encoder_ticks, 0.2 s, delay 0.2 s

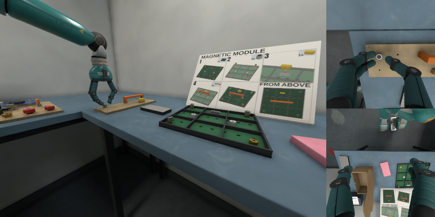R joints 144 77 -63 129 137 -101 2, 290 -150 1085, 0 0 -100, 0 100 0, 126, tips 0 -75 146, 12 74 147, -12 74 147. L joints 103 110 -89 97 -76 75 1, 438 532 841, 0 1 -100, 99 -13 0, 21, tips 0 19 146, 12 -19 146, -12 -19 146. Torso joints 370. Base. Head 33 16. Camera 172 50 940, 81 52 -27, 54 -84 0
3689,2921,1336,3512,3605,895,2075,126,0,-75,146,12,74,147,-12,74,147,3216,3298,1036,3149,1187,2896,2058,21,0,19,146,12,-19,146,-12,-19,146,370,0,0,2048,2419,2226

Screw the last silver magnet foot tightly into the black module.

3689,2921,1336,3512,3605,895,2075,126,0,-75,146,12,74,147,-12,74,147,3198,3290,1027,3150,1184,2867,2060,21,0,19,146,12,-19,146,-12,-19,147,370,0,0,2048,2417,2226
